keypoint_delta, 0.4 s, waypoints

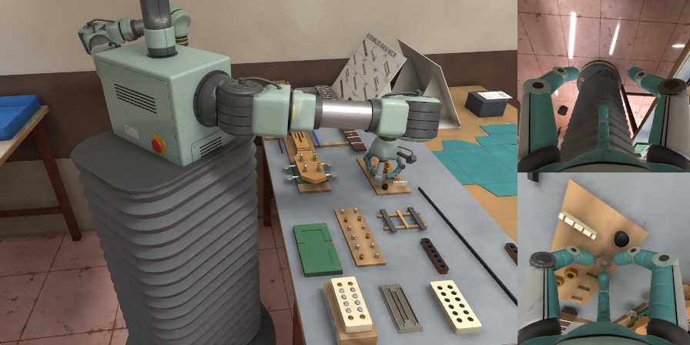R 364 694 1016, 0 100 0, -100 0 -9, 31, tips 0 -24 132, 20 11 132, -20 12 132. L -282 521 1396, 1 100 0, 76 0 64, 80, tips 0 48 147, 42 -24 146, -41 -24 146. Base. Camera 709, -1 55 84, 100 2 0

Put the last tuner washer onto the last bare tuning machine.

R500500500491501499509501501t500505500i497498500m503498500 L500500500496500497503500503t500500500i500500500m500500500 B500500500
